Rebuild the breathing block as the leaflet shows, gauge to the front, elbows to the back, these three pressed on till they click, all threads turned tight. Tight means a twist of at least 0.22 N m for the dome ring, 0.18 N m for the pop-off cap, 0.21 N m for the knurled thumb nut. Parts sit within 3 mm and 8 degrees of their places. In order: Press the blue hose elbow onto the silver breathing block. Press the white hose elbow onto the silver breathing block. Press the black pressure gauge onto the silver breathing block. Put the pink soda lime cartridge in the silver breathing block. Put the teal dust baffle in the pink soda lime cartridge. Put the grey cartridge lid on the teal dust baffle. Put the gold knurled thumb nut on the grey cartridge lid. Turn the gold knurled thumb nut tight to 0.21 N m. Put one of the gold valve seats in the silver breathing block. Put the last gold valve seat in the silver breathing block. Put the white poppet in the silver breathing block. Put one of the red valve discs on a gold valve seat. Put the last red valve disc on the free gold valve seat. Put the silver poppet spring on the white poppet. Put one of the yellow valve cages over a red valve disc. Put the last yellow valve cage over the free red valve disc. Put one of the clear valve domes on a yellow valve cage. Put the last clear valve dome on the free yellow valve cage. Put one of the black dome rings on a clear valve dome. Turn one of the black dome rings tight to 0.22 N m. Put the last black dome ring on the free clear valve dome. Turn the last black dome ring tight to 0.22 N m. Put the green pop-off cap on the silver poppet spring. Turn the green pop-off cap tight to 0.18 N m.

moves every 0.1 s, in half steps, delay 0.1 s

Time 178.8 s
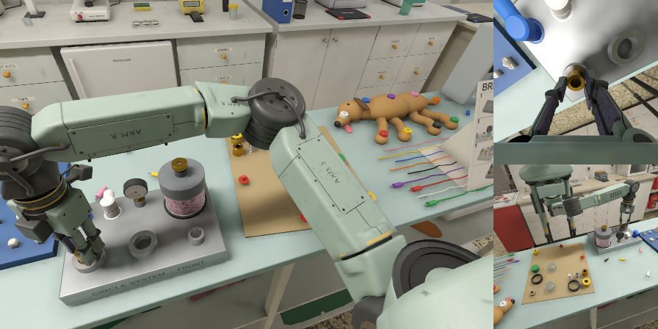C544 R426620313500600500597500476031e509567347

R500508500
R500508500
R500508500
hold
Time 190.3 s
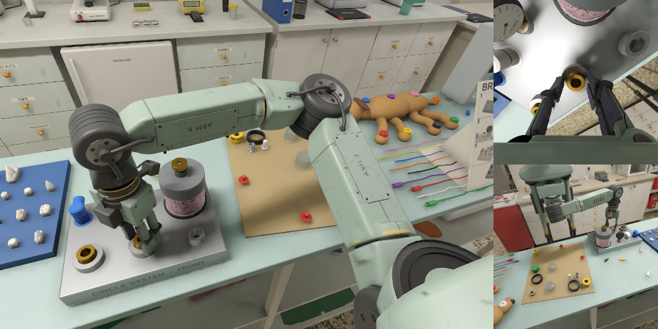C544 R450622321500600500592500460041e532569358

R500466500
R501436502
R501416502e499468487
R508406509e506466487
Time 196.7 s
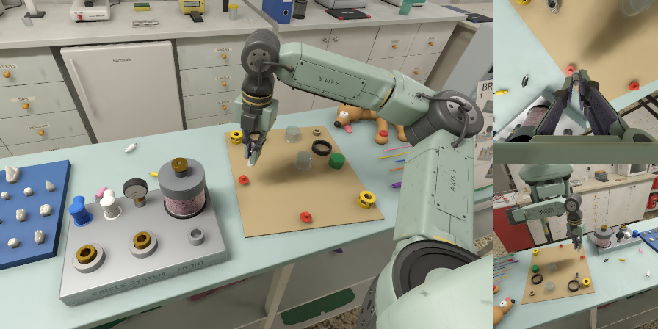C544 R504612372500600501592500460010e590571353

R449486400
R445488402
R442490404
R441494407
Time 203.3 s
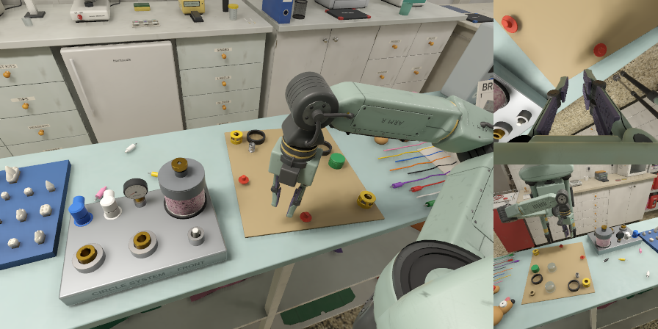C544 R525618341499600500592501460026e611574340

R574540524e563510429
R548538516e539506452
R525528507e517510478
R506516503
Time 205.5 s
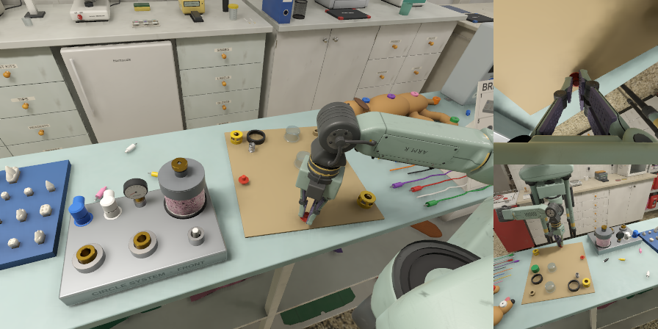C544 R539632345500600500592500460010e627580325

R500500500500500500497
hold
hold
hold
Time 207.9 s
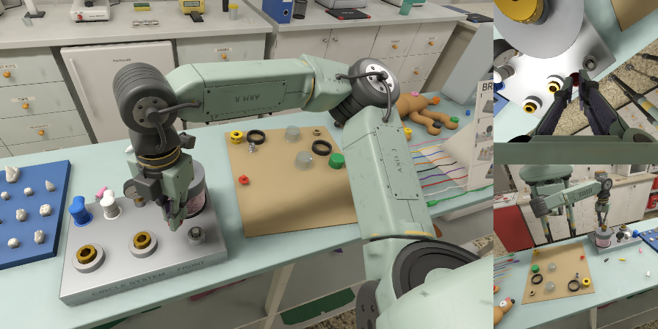C544 R464609324501600500592499460010e550561357

R398496471
R395498471
R397504474e401508469
R403510476
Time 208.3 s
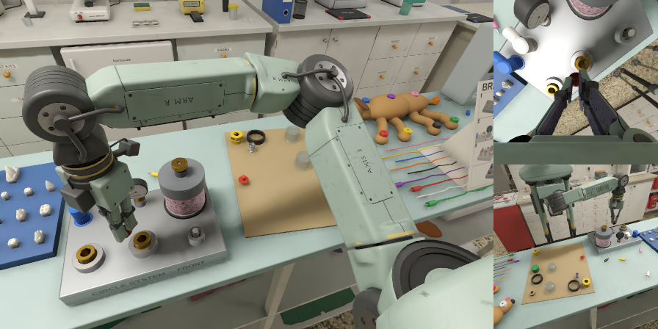C544 R442608317501600500592499460010e527558352

R415518478
R443520485
R471520494
R489514502
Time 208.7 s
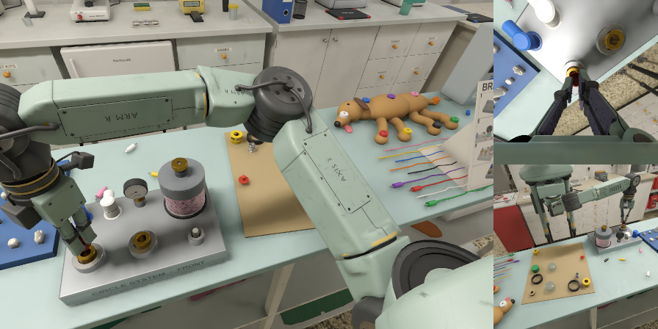C544 R426612313501600500592499460010e511561345

hold
hold
hold
R500500500
hold
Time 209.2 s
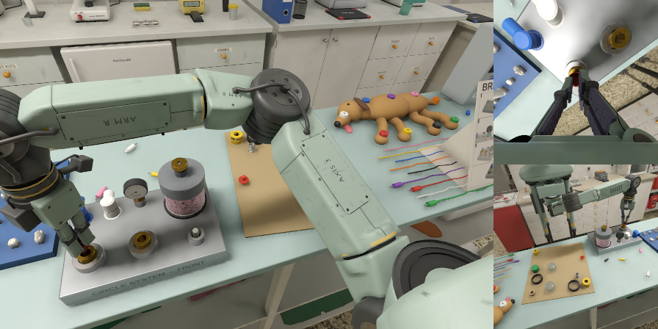C544 R426613313500600500592500460010e510562345

hold
R500502500
R499506498
R499510498
R502512499
R502510499
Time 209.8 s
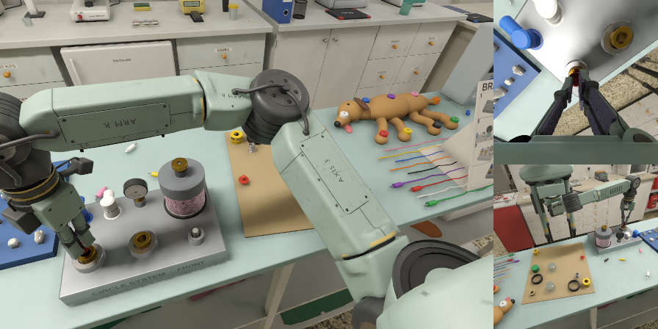C544 R426614313500600500592500460010e510562345

R500510500
R498510501
R500510500
R500510500
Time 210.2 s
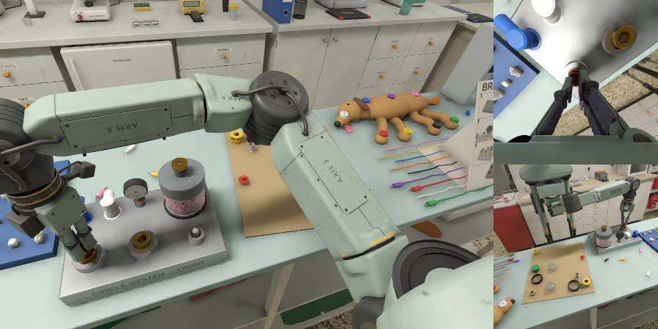C544 R426617313500600500592500460010e510563346

R500510500
R500508500
hold
R500502500
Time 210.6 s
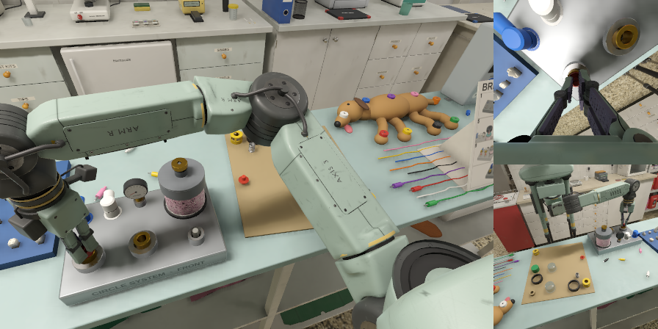C544 R426618313500600500592500460010e510564346

hold
hold
R500502500500500500511
hold
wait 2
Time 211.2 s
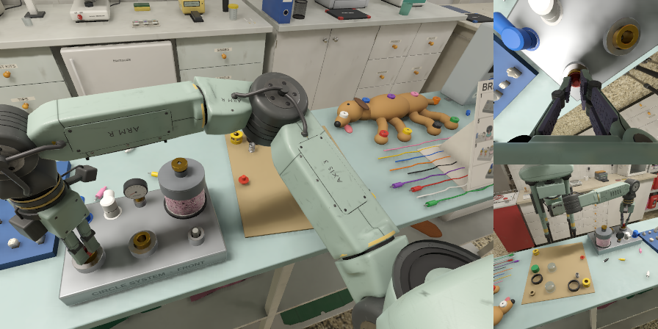C544 R426618313500600500592500460019e510564346

hold
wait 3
R500488500
R502474499
R506466499
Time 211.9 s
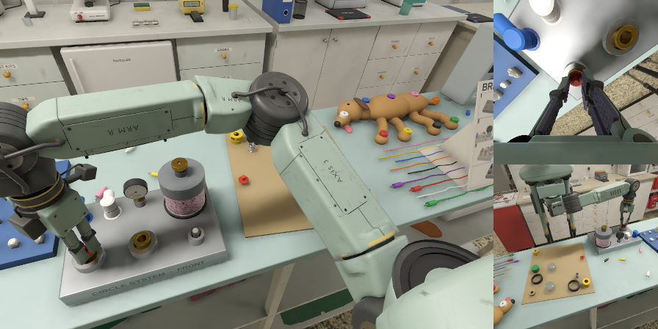C544 R426617313500600500592500460021e510564346

R518468499
R547474498
R577480497e559504533
R597488499e569522543
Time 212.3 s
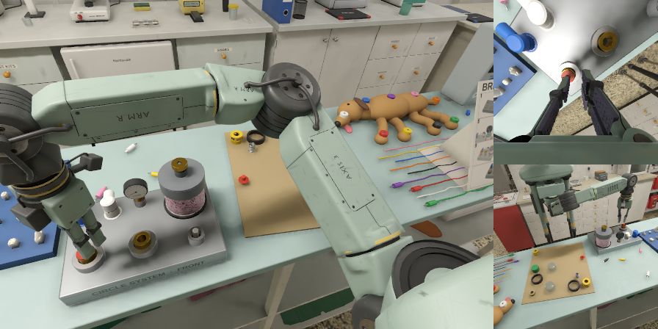C544 R433611312500600501592501460021e514560346

R604494504499500498506e582518542
R608498511
R610500517
R607506525
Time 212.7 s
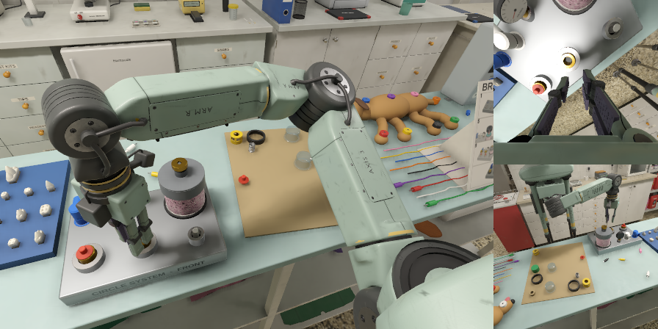C544 R454609314499600501592501460027e531562355

R602510536e604522523
R596512546e603532519
R593512557e607534512
R583514567e602536505
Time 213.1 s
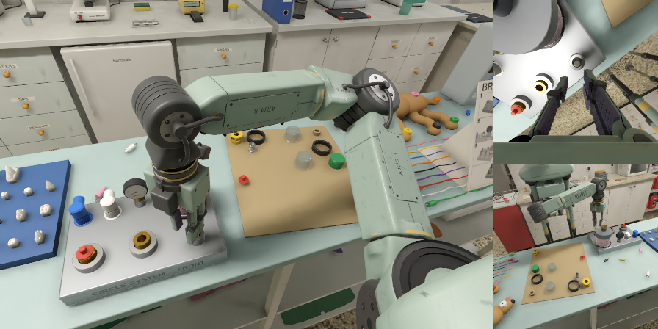C544 R475611322499600500592501460027e553566359

R576516576e600532497
R567518584e597508483
R559520590e587504479
R547520593
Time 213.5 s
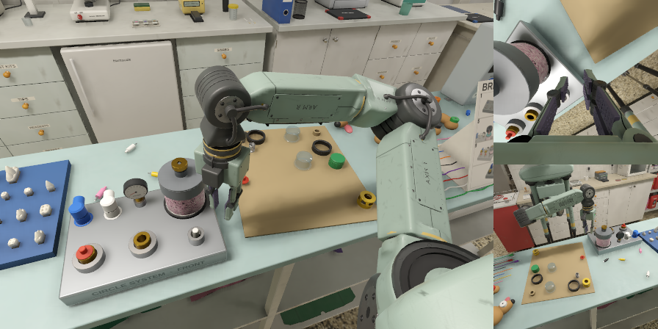C544 R491615338500600500592500460027e575572359

R540522597e554512485
R532526602e543496482
R526526601
R519528596
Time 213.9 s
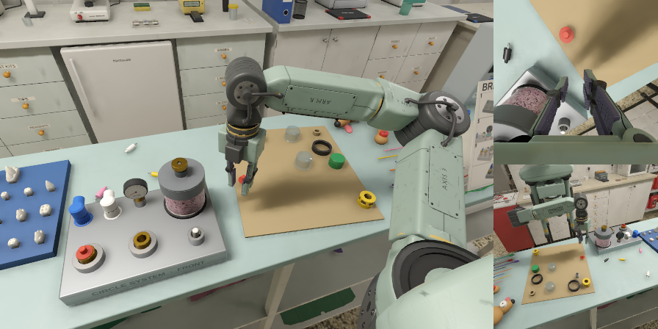C544 R499620359500600499592499460027e587573355

R513532585
R506530559
R501524530
R499514510
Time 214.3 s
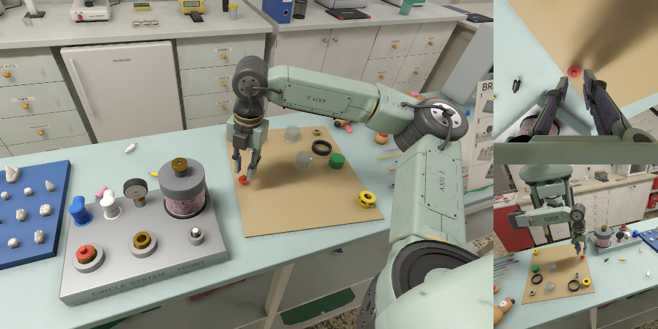C544 R501626374500600499592499460027e589577356

R499506503
hold
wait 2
R497510499
R496520500
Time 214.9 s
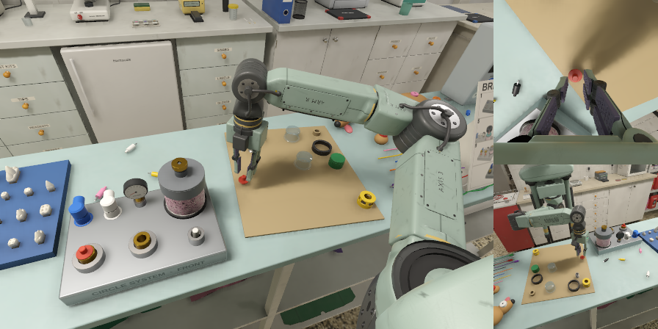C544 R501627375500600500592500460027e589578356

R497524502
R498522501
R500514500
R502506499
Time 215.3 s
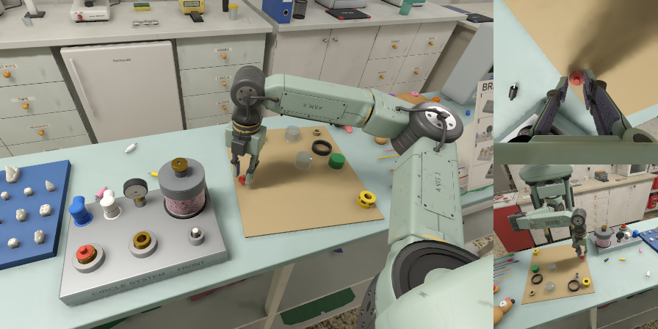C544 R501631375501600500592499460027e588580356

hold
R500500500501500502482
hold
hold
